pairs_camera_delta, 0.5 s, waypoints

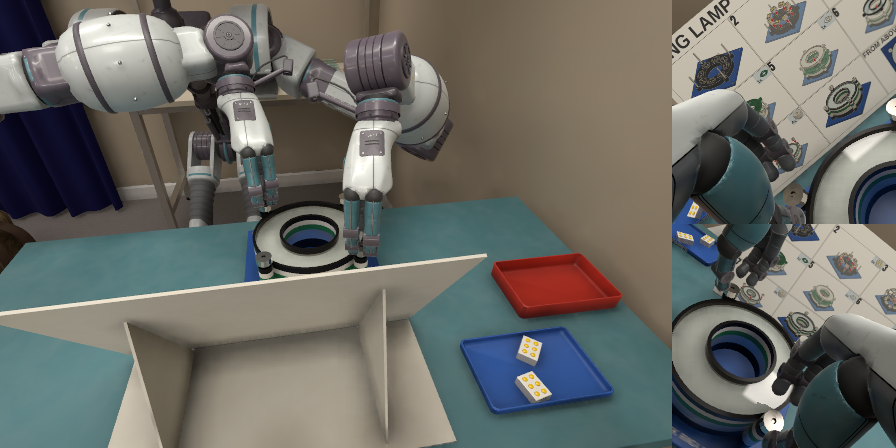R -135 -64 702, 2 81 59, 22 57 -79, 38, tips 22 27 153, 34 86 154, 9 86 154. L 40 14 597, 2 81 59, 4 -59 81, 37, tips 21 -28 153, 33 -86 154, 9 -86 154. Base. Camera 482, -2 -81 -59

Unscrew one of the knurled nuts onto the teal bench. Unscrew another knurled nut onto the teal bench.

R: position x=-2 y=+18 z=+12 grip=-1 thumb thumb_x=-1 thumb_y=+1 thumb_z=+0 index index_x=+0 index_y=+1 index_z=+0 middle middle_x=+0 middle_y=+1 middle_z=+0 | L: position x=+1 y=+16 z=+11 rotation rx=-0.4 ry=-0.4 rz=-0.1 grip=+1 thumb thumb_x=+0 thumb_y=+0 thumb_z=+0 index index_x=+0 index_y=-1 index_z=+0 middle middle_x=+0 middle_y=-1 middle_z=+0 | base forward=+0 left=+0 turn_left=+0.0
